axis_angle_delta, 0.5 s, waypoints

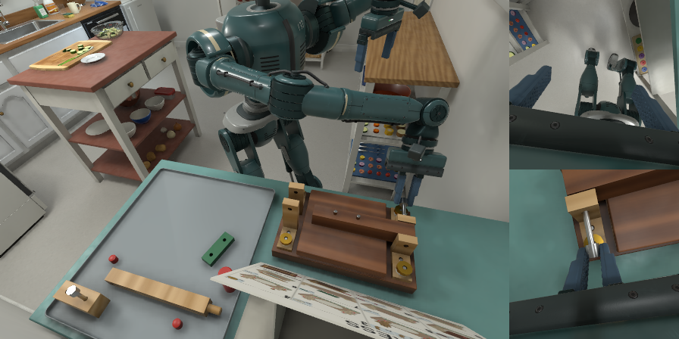R 598 -36 90, 29 -40 -87, -82 -57 -1, 17. L 313 163 286, 0 0 -100, 0 -100 0, 110. Base. Camera 729 -515 613, -61 36 -70, 58 81 -10

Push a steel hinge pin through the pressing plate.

right position: 0.8 -1.1 0.0; rotation: -0.03 -0.90 -0.43 0.1; gripper: 0.0
base: 0.0 0.0 0.0
